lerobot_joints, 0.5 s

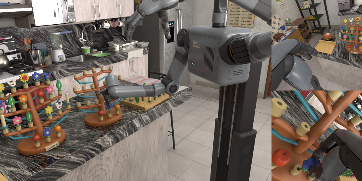R joints 11 9 2 86 -36 -100 78, 488 -441 128, -14 -12 -98, 5 -99 12, 5, tips 17 29 124, 24 56 126, 6 44 67, -13 42 60. L joints 78 100 -40 106 119 -73 27, 531 277 641, -2 -34 -94, -96 26 -7, 96, tips 17 13 122, 29 -106 123, 6 -107 125, -18 -107 121. Torso joints 885. Base. Camera 836 969 743, -33 -88 -35, -93 36 -3
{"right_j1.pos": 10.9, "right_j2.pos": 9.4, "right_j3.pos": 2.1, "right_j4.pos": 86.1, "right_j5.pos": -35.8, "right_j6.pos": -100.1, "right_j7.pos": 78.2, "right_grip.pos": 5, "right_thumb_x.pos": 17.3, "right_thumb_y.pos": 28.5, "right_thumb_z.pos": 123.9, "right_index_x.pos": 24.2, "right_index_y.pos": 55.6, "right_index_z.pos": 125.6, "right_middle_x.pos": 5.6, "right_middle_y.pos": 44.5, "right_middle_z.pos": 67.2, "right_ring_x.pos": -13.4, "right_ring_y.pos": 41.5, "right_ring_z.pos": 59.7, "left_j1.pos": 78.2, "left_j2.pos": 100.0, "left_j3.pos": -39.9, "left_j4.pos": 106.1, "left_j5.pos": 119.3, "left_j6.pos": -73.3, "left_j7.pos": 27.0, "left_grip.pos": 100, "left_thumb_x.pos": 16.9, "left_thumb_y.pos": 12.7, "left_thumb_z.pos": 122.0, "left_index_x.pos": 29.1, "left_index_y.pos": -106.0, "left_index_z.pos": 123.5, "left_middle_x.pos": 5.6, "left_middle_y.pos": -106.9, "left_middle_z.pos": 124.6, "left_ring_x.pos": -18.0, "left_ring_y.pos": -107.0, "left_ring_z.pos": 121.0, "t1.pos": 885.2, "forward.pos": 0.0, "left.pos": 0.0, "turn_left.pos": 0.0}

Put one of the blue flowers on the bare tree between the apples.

{"right_j1.pos": 10.8, "right_j2.pos": 9.6, "right_j3.pos": 2.5, "right_j4.pos": 85.5, "right_j5.pos": -35.5, "right_j6.pos": -99.3, "right_j7.pos": 78.5, "right_grip.pos": 0, "right_thumb_x.pos": 17.3, "right_thumb_y.pos": 35.5, "right_thumb_z.pos": 122.9, "right_index_x.pos": 23.3, "right_index_y.pos": 48.8, "right_index_z.pos": 123.2, "right_middle_x.pos": 5.6, "right_middle_y.pos": 44.5, "right_middle_z.pos": 67.1, "right_ring_x.pos": -13.2, "right_ring_y.pos": 41.6, "right_ring_z.pos": 59.6, "left_j1.pos": 78.2, "left_j2.pos": 99.9, "left_j3.pos": -39.9, "left_j4.pos": 106.1, "left_j5.pos": 119.3, "left_j6.pos": -73.4, "left_j7.pos": 26.9, "left_grip.pos": 100, "left_thumb_x.pos": 16.9, "left_thumb_y.pos": 12.7, "left_thumb_z.pos": 122.0, "left_index_x.pos": 29.1, "left_index_y.pos": -106.0, "left_index_z.pos": 123.5, "left_middle_x.pos": 5.6, "left_middle_y.pos": -106.9, "left_middle_z.pos": 124.6, "left_ring_x.pos": -18.0, "left_ring_y.pos": -107.0, "left_ring_z.pos": 121.0, "t1.pos": 885.2, "forward.pos": 0.0, "left.pos": 0.0, "turn_left.pos": 0.0}
